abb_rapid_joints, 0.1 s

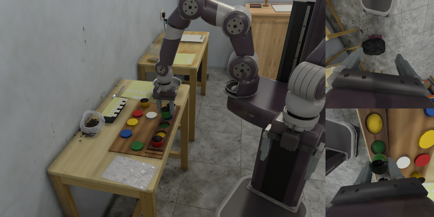R joints 69 15 43 103 -1 19 86, 171 -481 80, -1 0 -100, 45 -89 0, 46. L joints -16 4 24 97 0 56 16, 403 89 280, 0 0 -100, 0 100 0, 94. Torso joints 619. Base. Camera 934 162 755, -63 -55 -55, -63 77 -4
T_ROB_R: MoveAbsJ [68.8,14.8,43.4,103.3,-1.1,18.7,85.7], vmax, fine, tool0;
T_ROB_R: g_MoveTo 46.1;
T_ROB_L: MoveAbsJ [-16.0,3.6,23.5,96.8,0.0,56.1,16.0], vmax, fine, tool0;
T_ROB_L: g_MoveTo 94.0;
Set_torso [618.9];
Set_base [0.0,0.0,0.0];

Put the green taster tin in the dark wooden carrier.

T_ROB_R: MoveAbsJ [65.1,18.2,42.6,100.6,-0.4,21.9,88.8], vmax, fine, tool0;
T_ROB_R: g_MoveTo 36.2;
T_ROB_L: MoveAbsJ [-16.0,3.6,23.5,96.8,0.0,56.2,16.1], vmax, fine, tool0;
Set_base [-0.1,-0.2,0.0];
